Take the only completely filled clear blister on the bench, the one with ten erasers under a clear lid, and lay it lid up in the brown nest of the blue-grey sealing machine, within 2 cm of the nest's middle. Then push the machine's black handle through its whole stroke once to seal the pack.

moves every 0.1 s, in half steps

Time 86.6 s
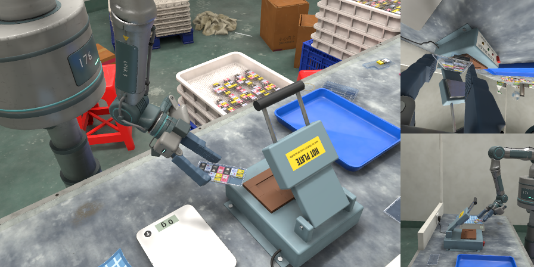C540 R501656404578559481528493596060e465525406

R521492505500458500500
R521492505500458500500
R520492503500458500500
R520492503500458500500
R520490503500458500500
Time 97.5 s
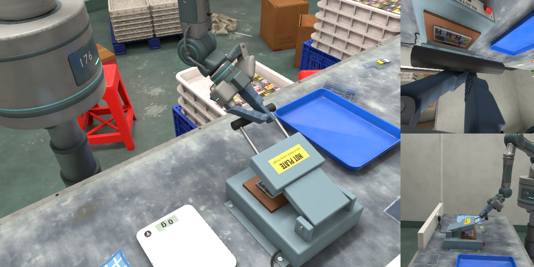C540 R535636417567564462564477573000e479501445

R477584529481500487500
R480582524482500488500
R484566519486500491500
R487550512490500493500
R489534508492502496500
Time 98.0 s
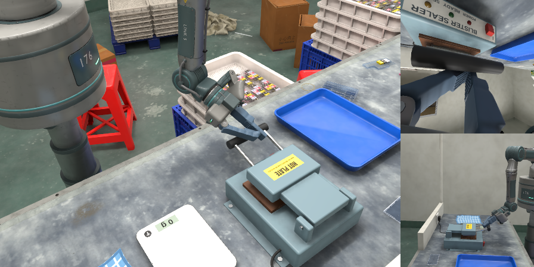C540 R532654422572552454562481576000e484525452

R490526507495502496500
R492520506497500500500
hold
R492522506
hold
hold
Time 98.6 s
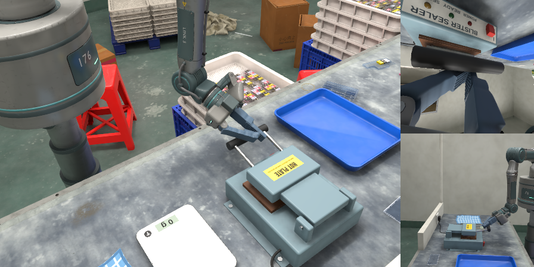C540 R532655422573550453562482576000e485528453

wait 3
R492518506
R494506505502500503500
R495486504506500505500
R498454497510500507500
R505422489516500508500
R510408480519500513500
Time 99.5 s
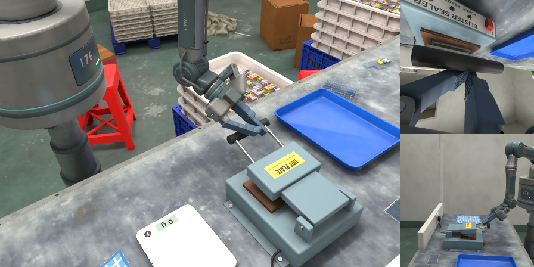C540 R533647421570556457563480575000e483516450

R516408474521500515500
R520408466521500515500
R524412461521500512500
R529414455521500512500
R534420451519500513500
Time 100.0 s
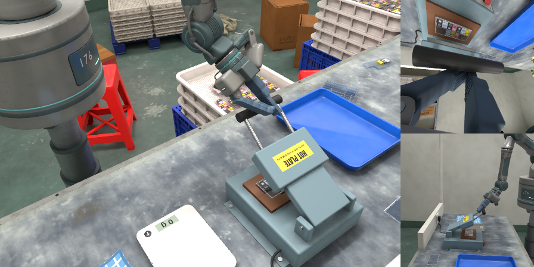C540 R538628414563570467565475571000e472488441

R536426447519500513500
R535434450518500512500
R521438458514500509500
R505438472509500506500
R479428491
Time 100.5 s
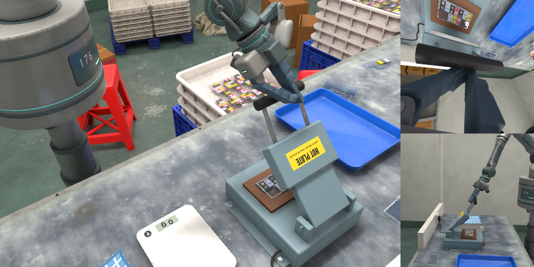C540 R545611401556580478568471567000e463476434

R460416506
R450416516
R451424518500500500540
R463444514500500500540
R475462510500500500540
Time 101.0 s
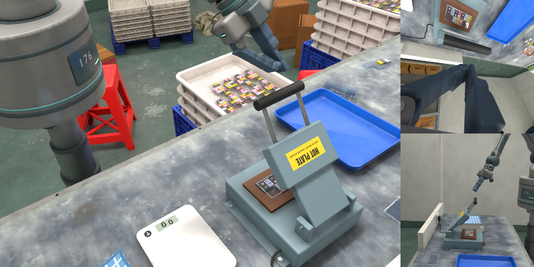C540 R535591403556580479568471567005e450460438

R486482505500500500540
R495490504500500500540
R497498502500500500540
R498498501500500500531
hold
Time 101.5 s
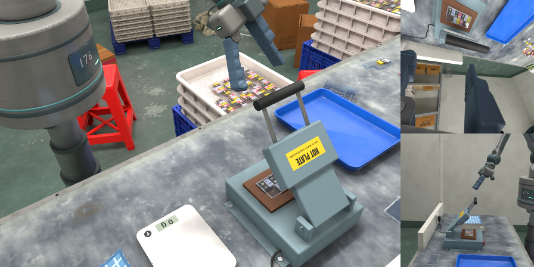C540 R534589404555580479568471567090e449458439

hold
hold
hold
hold
hold
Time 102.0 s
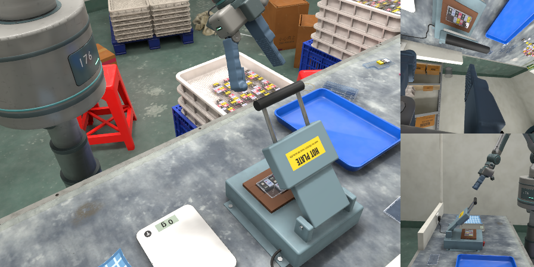C540 R534589403555580479568471567090e449458439

hold
hold
hold
hold
hold
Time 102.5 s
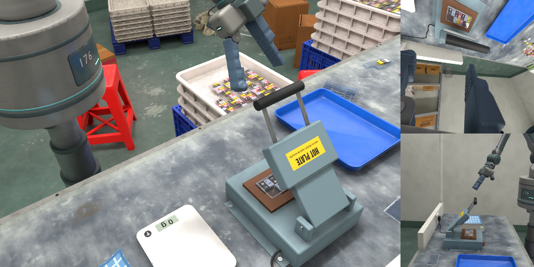C540 R534589403555580479568471567090e449458439

done
